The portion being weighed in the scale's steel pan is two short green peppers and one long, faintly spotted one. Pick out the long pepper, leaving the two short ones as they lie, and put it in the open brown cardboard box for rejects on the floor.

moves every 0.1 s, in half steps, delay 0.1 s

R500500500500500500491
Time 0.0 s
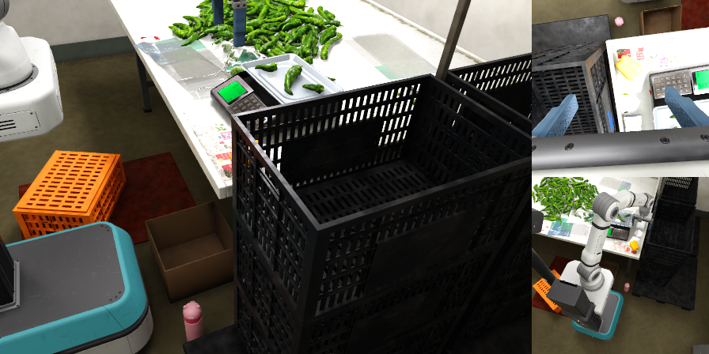C539 R483581465501600500461500592110e401480467

R506504513500498500500
R516512532500494500482
R527522557500488500500
R536532580499484502483
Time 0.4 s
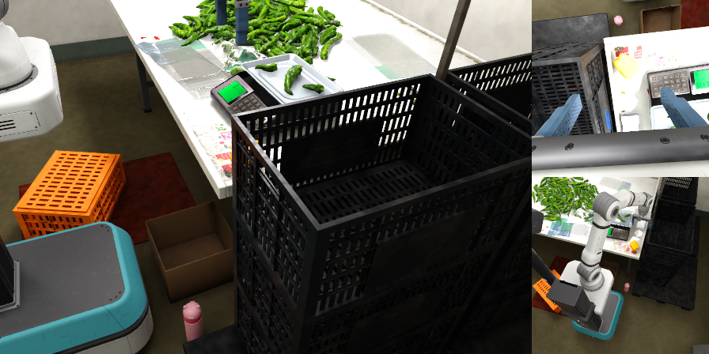C539 R485583469501600500459500591095e402481468

R544538594497478501500
R547540597497474501490
R547540597499470502500
R545540596499468502490
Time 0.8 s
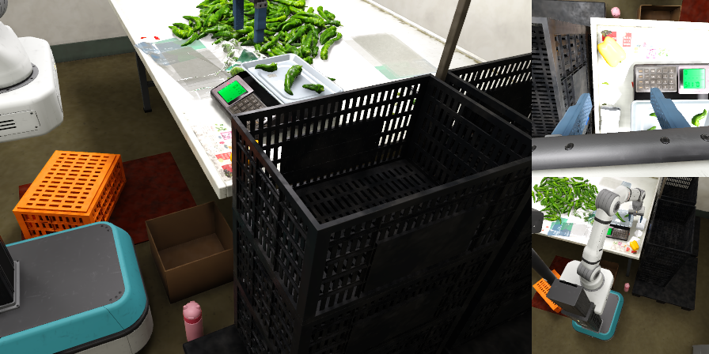C539 R494590487499600498445501583073e412486476

R544542598499466502500
R546542599499466502491
R546544599499466502500
R547544597499466502490
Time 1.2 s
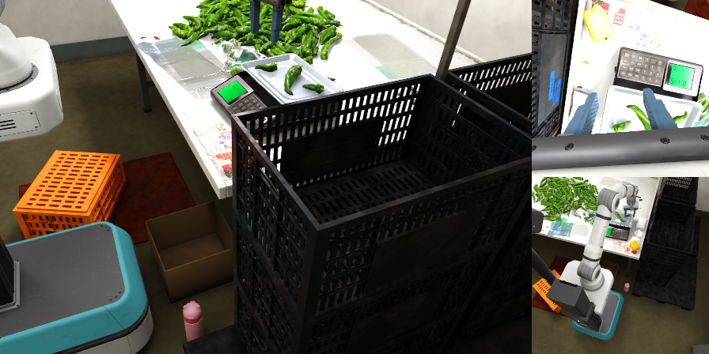C539 R503598507498600497427501568056e423496486

R545544596499466502500
R545544594500468500500
R545548594498470499500
R544548594497472501500
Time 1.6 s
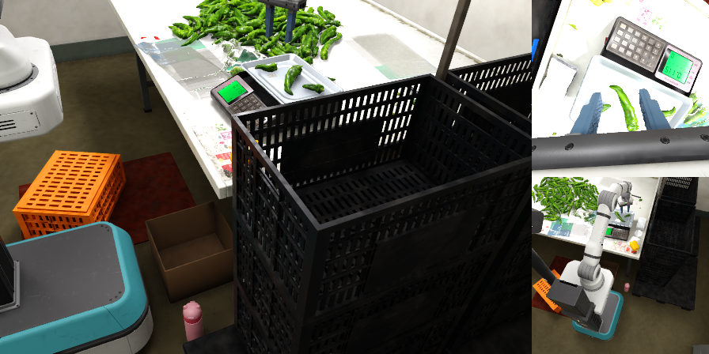C539 R512607526498600495413500549046e433511497

R544550594499474502500
R542550591500478500500
R539548579500486500500
R531540565500492500500
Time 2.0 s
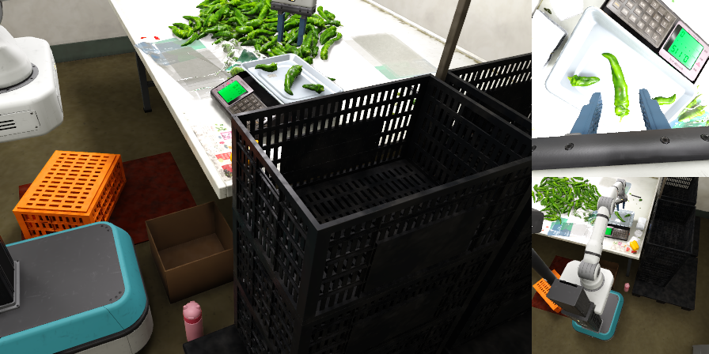C539 R521617545497600493406500534046e441532508

R520526542
R510510519
hold
hold
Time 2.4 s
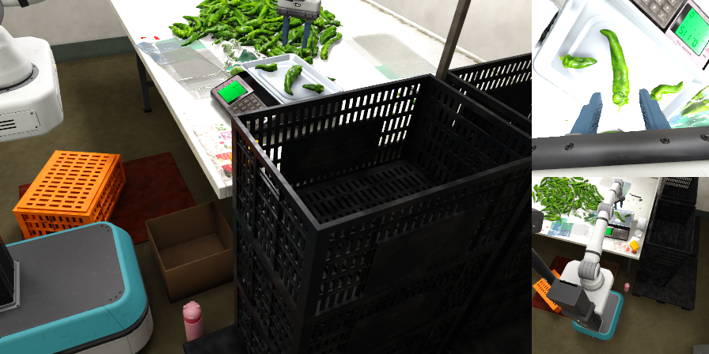C539 R525622552497600493405499532046e445549514

hold
R501524498
R499552497
R498574495
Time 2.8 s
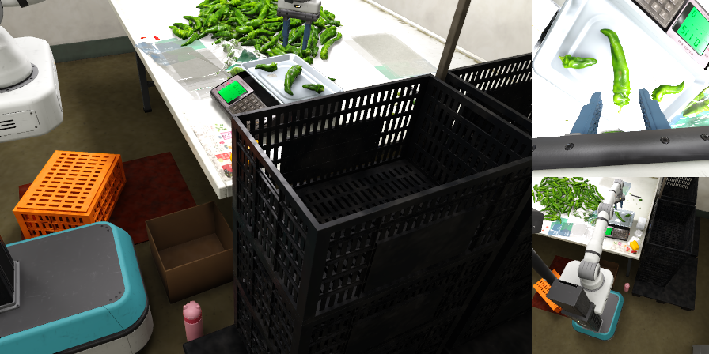C539 R525625552497600493405500532046e445549514

R500574496500500500496
R500568496
R499562497
R499552497
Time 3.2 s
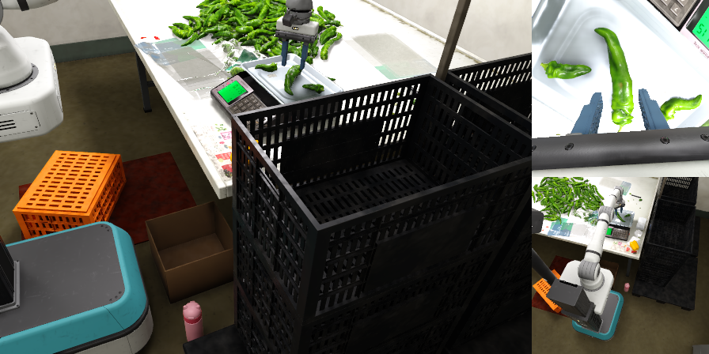C539 R525639552497600493405499532042e446556514

R499542497501500498496
R501530498
R500522500
R500512500
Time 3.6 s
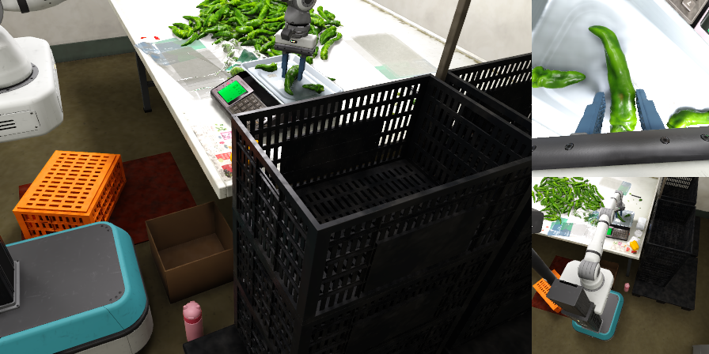C539 R525648551498600494405500532038e447561514

hold
hold
R500498500500500500496
hold
hold
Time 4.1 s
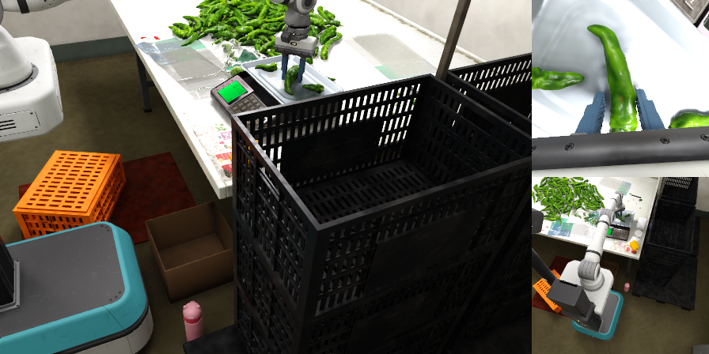C539 R525649551498600494405500532038e447562514

R498500499500500500496
hold
R500500500500500500496
hold
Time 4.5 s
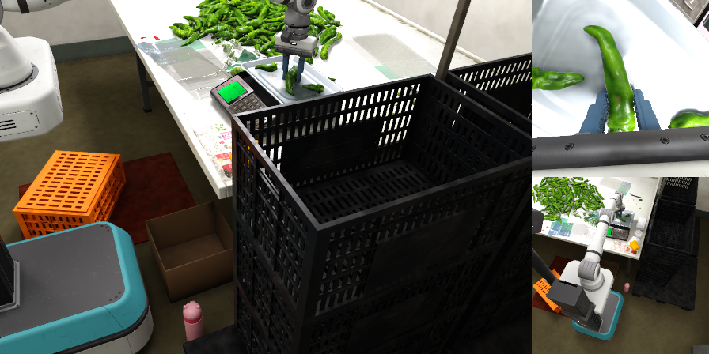C539 R524649551498600494405500532032e447562515

hold
R498500499500500500496
hold
hold
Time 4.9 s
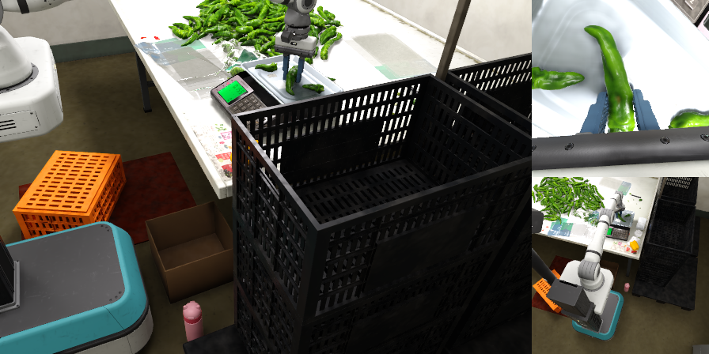C539 R525649551498600494405500532030e447562515

hold
R496486499
R493470497
R484450492
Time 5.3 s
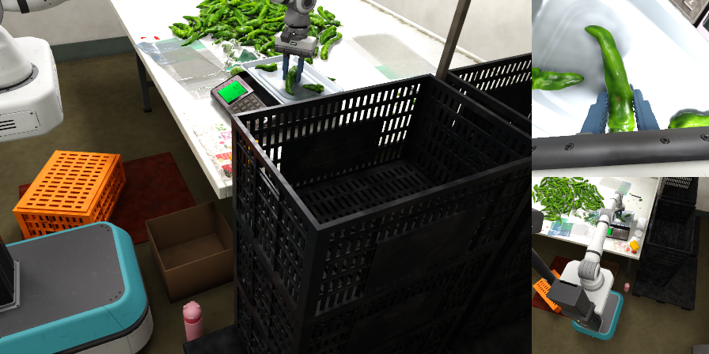C539 R524648551498600493405500532030e447561514

R475440486500500500506
R466430483
R458428480
R455438478
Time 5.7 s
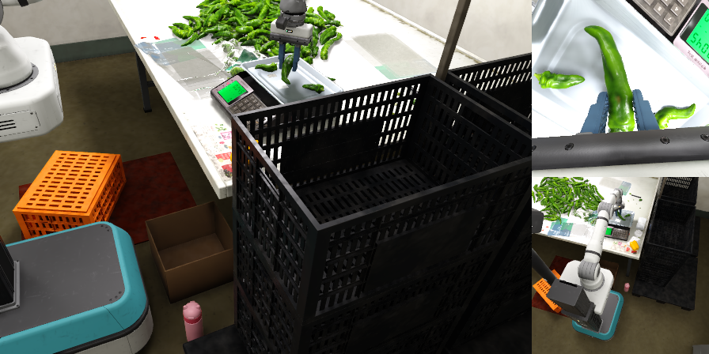C539 R520637549498600494405500532030e444544513

R460452481
R475474486
hold
hold
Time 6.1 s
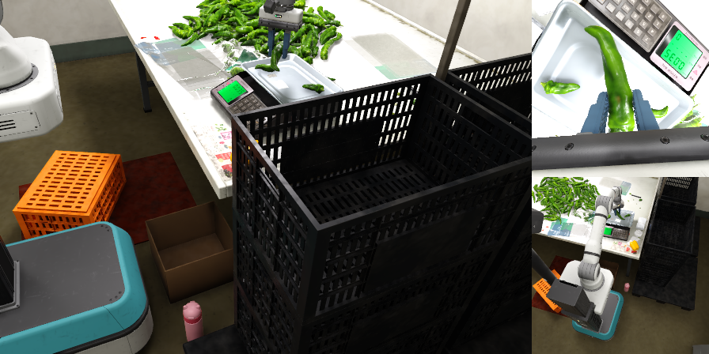C539 R512627545498600494405500532030e439529511

hold
hold
R474492490496496499500
R444488479493492497500
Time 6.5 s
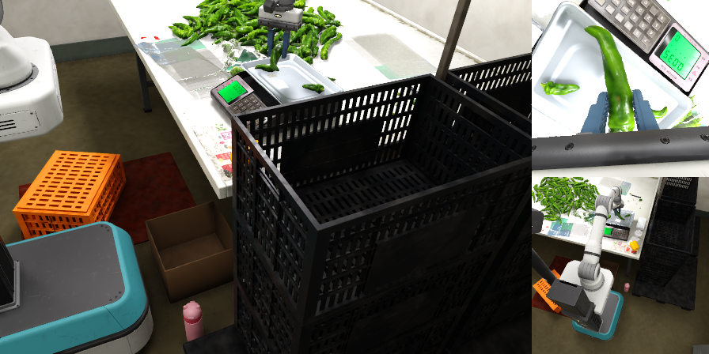C539 R512627545498600494405500532029e439529510

R414478472489486496500
R401478469488482493500
R394480470488480493500
R391480471488480491500
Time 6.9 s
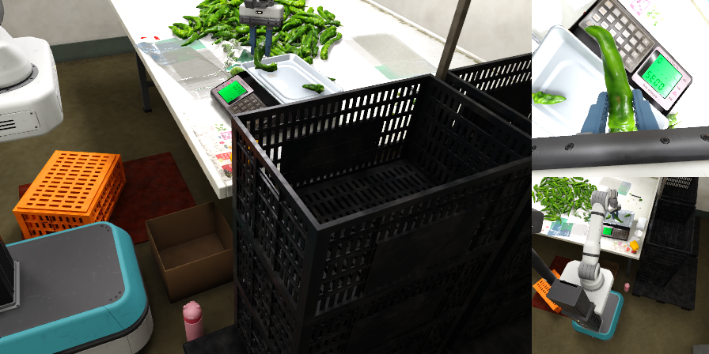C539 R498625540502599487403505524029e430514510

R390482473488478491500
R392488474486478491500
R392496474486478491500
R392502474485478490500
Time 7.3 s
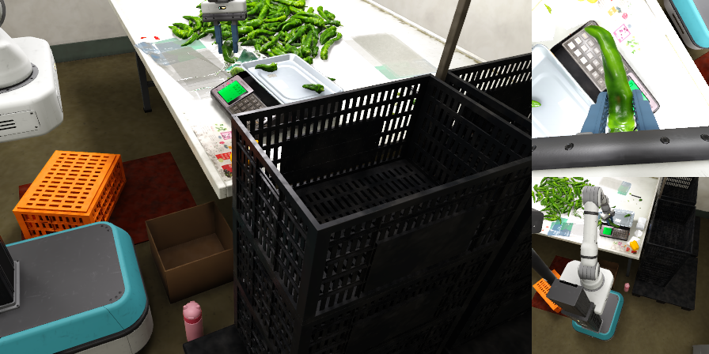C539 R476621535511597480401513508029e415499509

R392510474484476492500
R395518473484476492500
R397530472482478491500
R403540469480478490500
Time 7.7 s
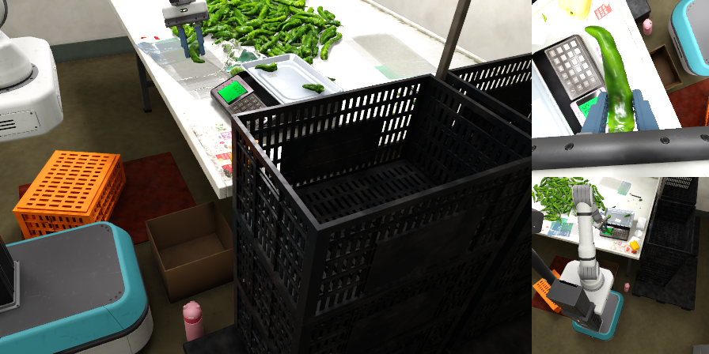C539 R454623529522594473403520490029e403492510

R408554471480478490500
R416564472481478493500
R426576476483478494500
R435584480485478494500
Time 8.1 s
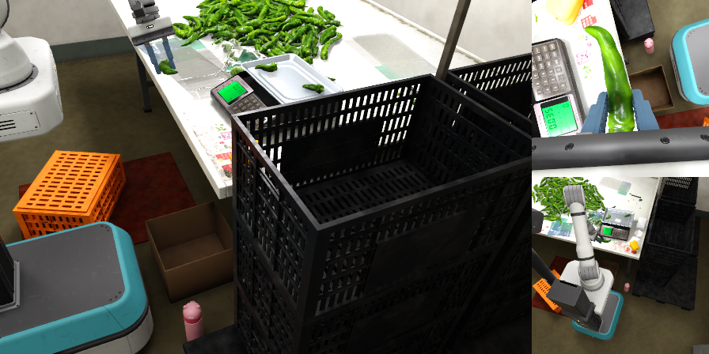C539 R436634524533588465407524472029e398495521

R443592481487480495500
R449596483487482495500
R456602486488484498500
R464604488490484498500
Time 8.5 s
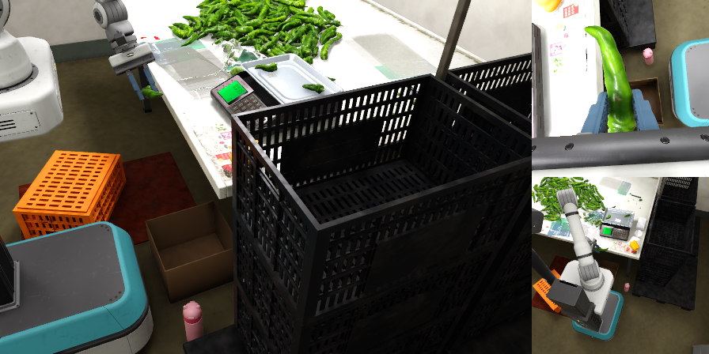C539 R424652520541582461413524457029e397511539

R474608490494486498500
R481610493495484496500
R491610496495484496500
R500610500497482497500
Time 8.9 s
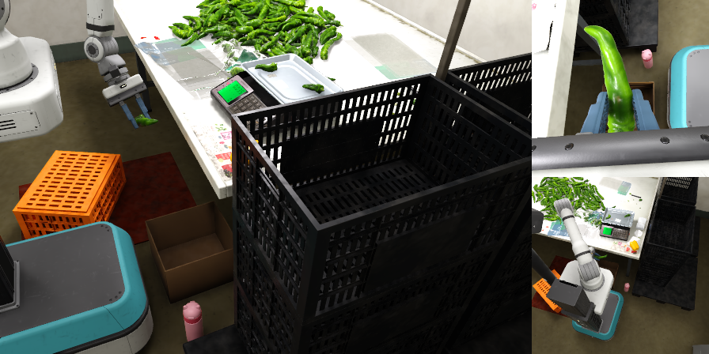C539 R418674518547579461419523447029e396536555

R513610505498478495500
R526606510497474492500
R540594518495470490500
R554574522496468488500
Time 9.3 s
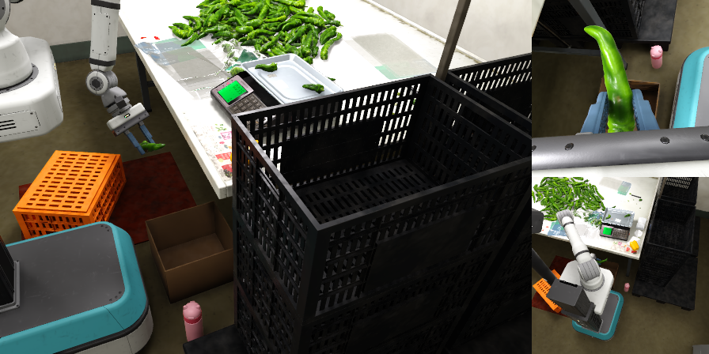C539 R420696519556576466428524434029e397562561

R555546523499472487500
R547518522498478489500
R529502513498486493500
hold
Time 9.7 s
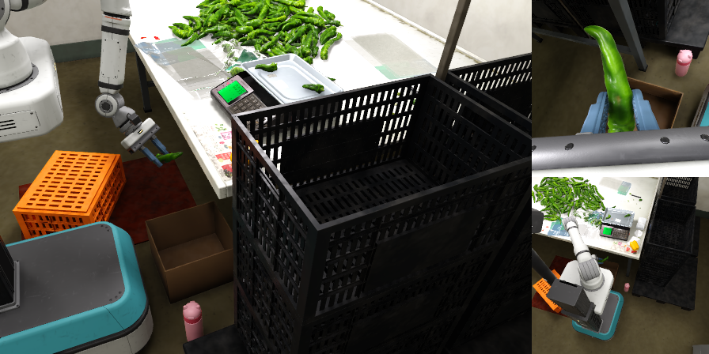C539 R430707523567570476444527422029e401577559

R502498501
hold
hold
R500502500
R500508500e500508500
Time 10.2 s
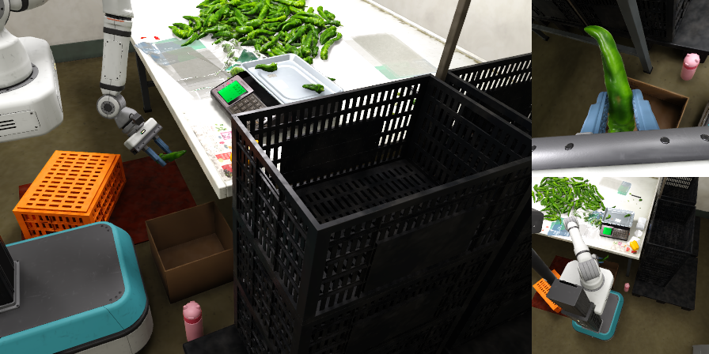C539 R432707524569569478447528420029e402577559

R500518500e500518500
R500528500e500528500
R500536500e500538500
R498546499e500546500
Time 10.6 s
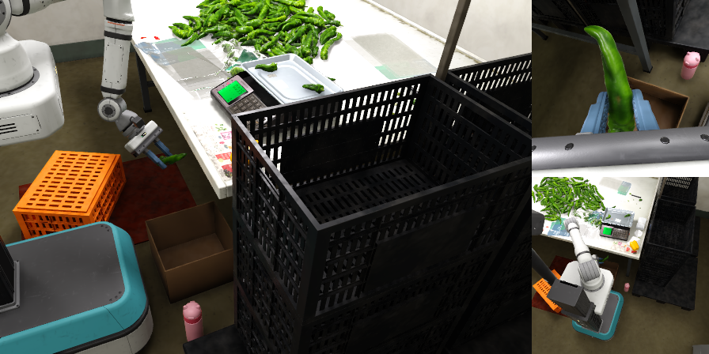C539 R432711524569569478447528420029e402581559

R498554499e497554501
R500552500e500554500
R500550500e500550500
R500544500e500546500
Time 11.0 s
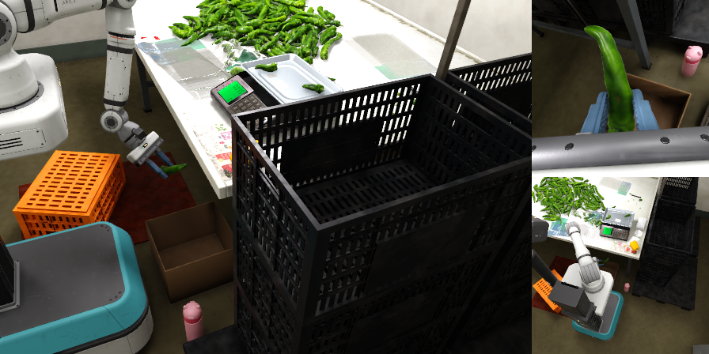C539 R432721524569569478447528420029e402591559

R500548500e500548500
R500544500e500546500
R500548500e500548500
R500544500e500546500
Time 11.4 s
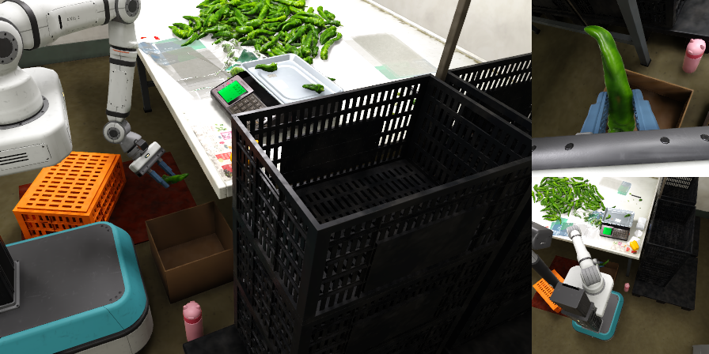C539 R432731524569569478447528420029e402601559

R500550500e500550500
R500548500e500550500
R498550499e500550500
R498546499e500548500
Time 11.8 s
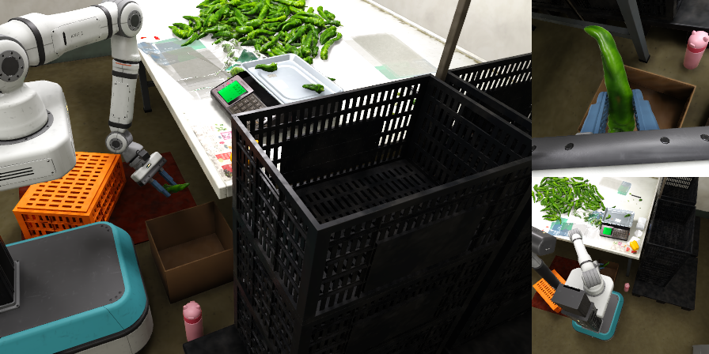C539 R432741524569569478447528420029e402611559

R500546500e500546500
R500542500e500542500
R500540500e500540500
R500540500e500542500
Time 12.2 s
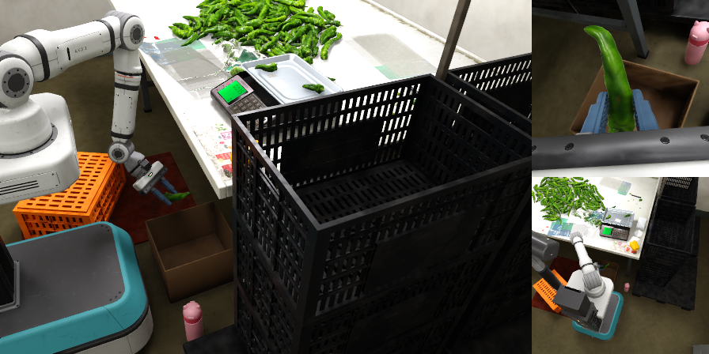C539 R432750524569569478447528420029e402620559

R500542500e500544500
R500544500e500546500
R500546500e500548500
R500548500e500548500
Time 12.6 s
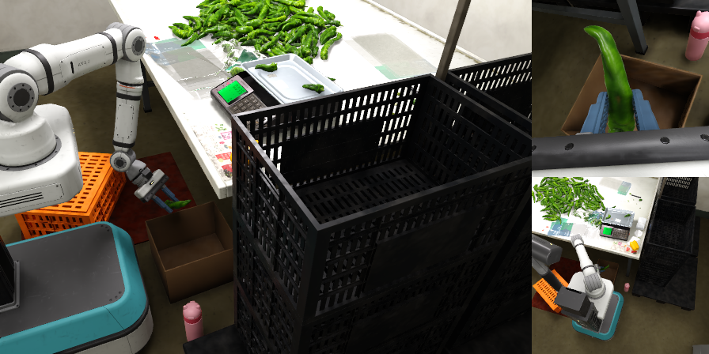C539 R432759524569569478447528420029e402629559

R500542500e500542500
R500534500e500536500
R500522500e499522502
R500512500
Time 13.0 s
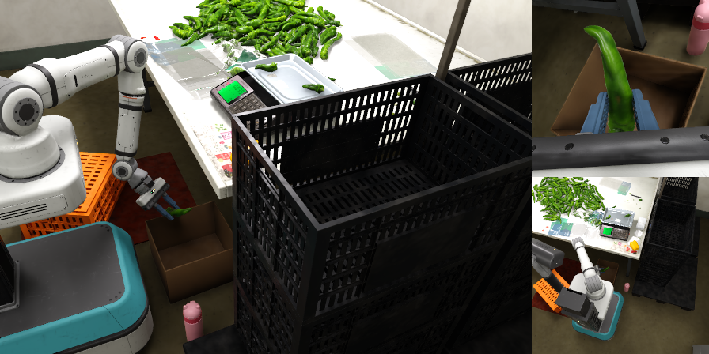C539 R432767524569569478447528420029e402637559

hold
R500500500
hold
hold
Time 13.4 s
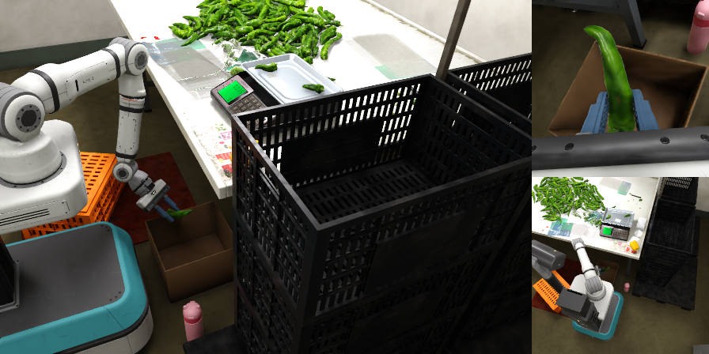C539 R432769524569569478447528420029e402639559

hold
R506524507
R514548514498498499500
R521568519
R522572521498498499500
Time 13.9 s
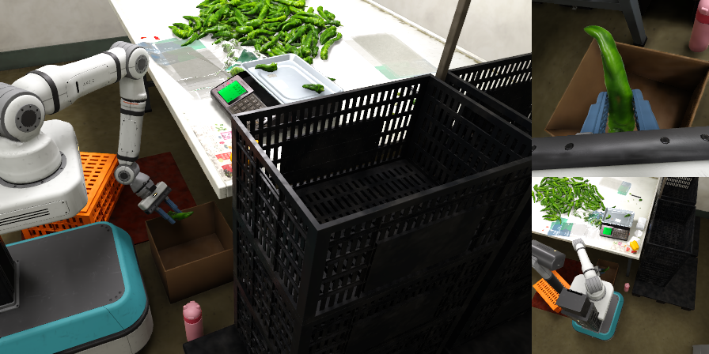C539 R433773525569569478447527420029e402643558

R524576522498496499500
R526578521497496501500
R530576518499494504500
R531576514500494506500
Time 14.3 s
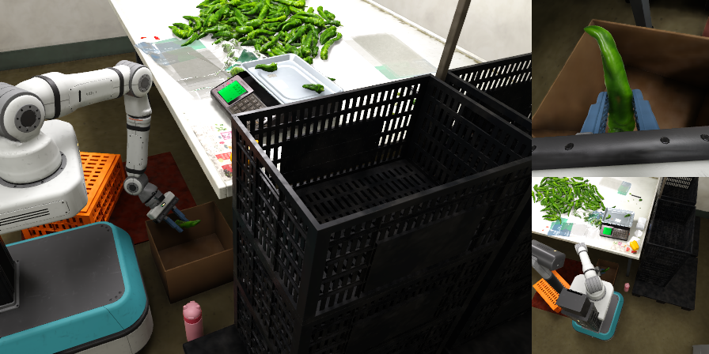C539 R438788529570568478448526418029e404657555

R531576510501492509500
R525580507502490511500
R518582503505488515500
R509582499506488519500
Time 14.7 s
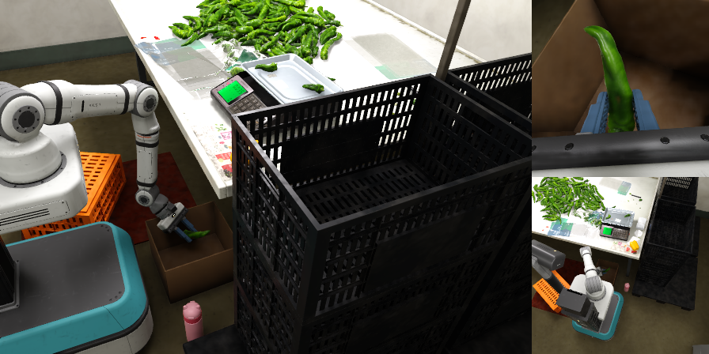C539 R445806531566573482452522415029e409672545

R500576496504486523500
R493568497506486524500
R488556498504486523500
R487546499505488521500
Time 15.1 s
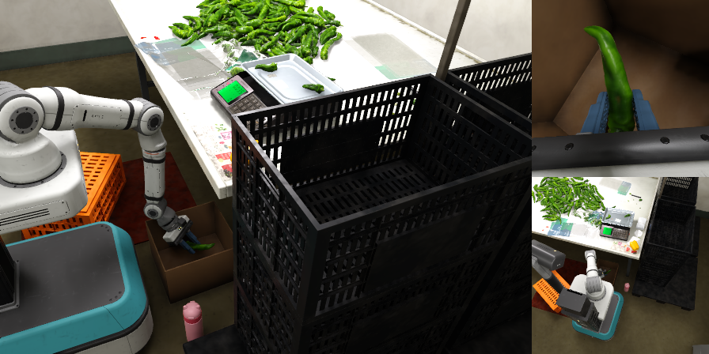C539 R445820531557582489456519412029e413679539

R487534499504490519500
R487526499503492516500
R489518500500494511500
R491514501501496509500
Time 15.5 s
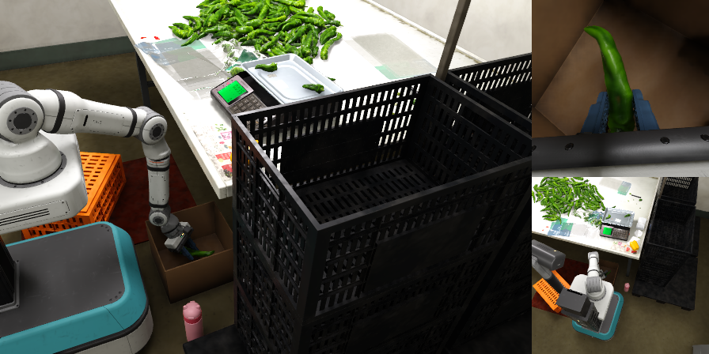C539 R442828531546589495461515409029e415683534

hold
R500500500501498503500
R500498500
hold
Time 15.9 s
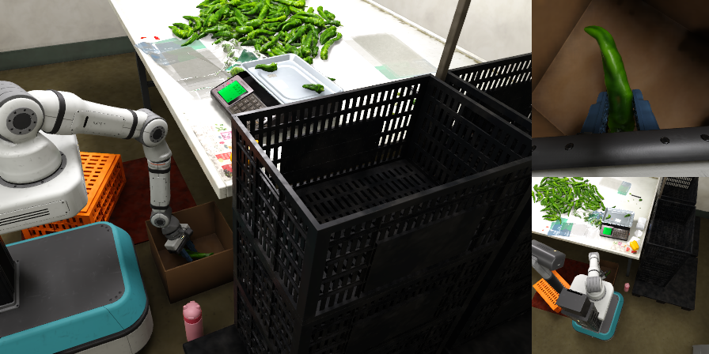C539 R441829531543590496462514409029e416684533

hold
R498502499499500502500
R496506500500498504500
R494510500502496507500
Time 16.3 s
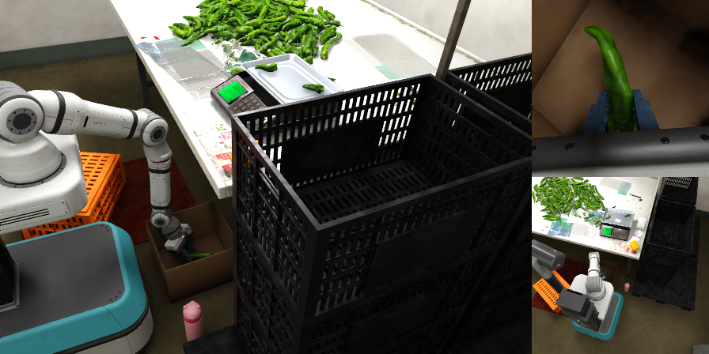C539 R441830531542591496462514408029e416684533

R491510501501496509500
R492510499501496509500
R491510501501496509500
R490512498500494511500
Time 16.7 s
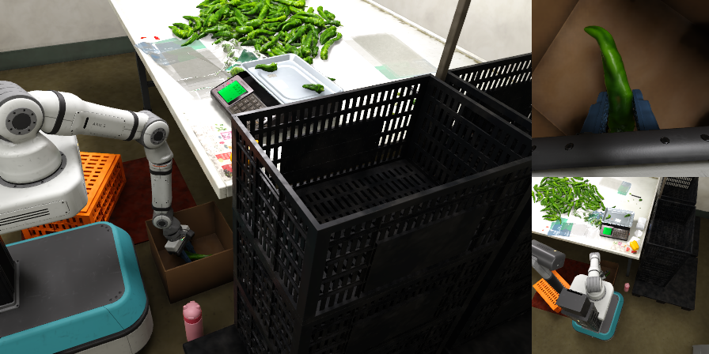C539 R440832531537593498464512407029e417684531

R489510500500494511500
R490510498500496511500
R489510500500496511500
R490510498502496511500
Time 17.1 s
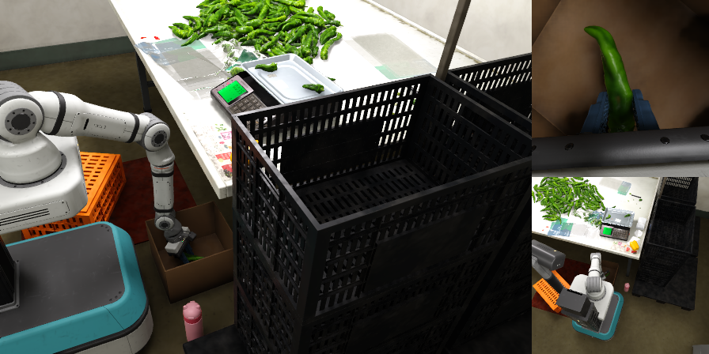C539 R438834531530595499467510406029e418685530

R490508498502494511500
R490508498502494511500
R489508500500494511500
R490510498500496511500
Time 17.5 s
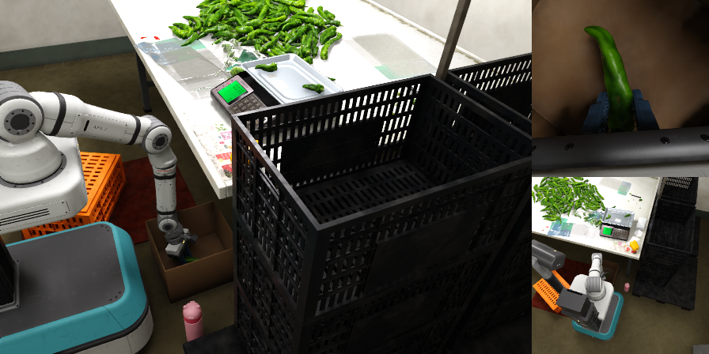C539 R435836530522598501470508405029e419686527

R494510500
R498508499
hold
R500502500
